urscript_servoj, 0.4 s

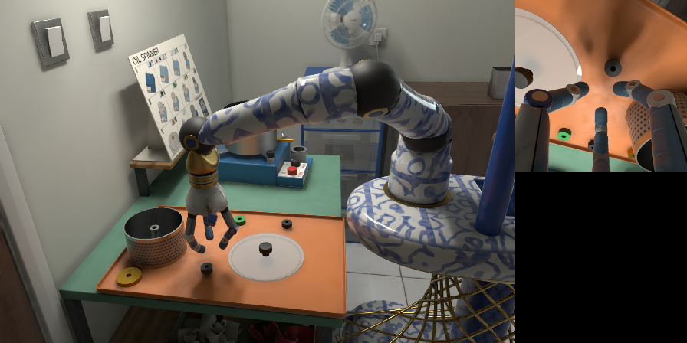R joints -64 59 -62 85 53 69 1, 528 247 66, 0 -2 -100, 99 -11 0, 36, tips 0 -26 146, 23 13 146, -22 13 146. Torso joints 452. Base. Camera 280 945 594, 17 -88 -44, -98 -18 -4
servoj([-1.1229, 1.0247, -1.0821, 1.4834, 0.9210, 1.2097, 0.0149])
rq_move(191)
set_thumb([0.000, -0.026, 0.146])
set_index([0.023, 0.013, 0.146])
set_middle([-0.022, 0.013, 0.146])
set_torso([0.452])
set_base([0.000, 0.000, 0.0000])

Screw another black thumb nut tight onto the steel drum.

servoj([-1.1177, 1.0775, -1.0657, 1.4040, 0.9593, 1.2227, 0.1514])
set_index([0.022, 0.012, 0.146])
set_middle([-0.022, 0.013, 0.147])
set_base([0.000, 0.000, -0.0004])
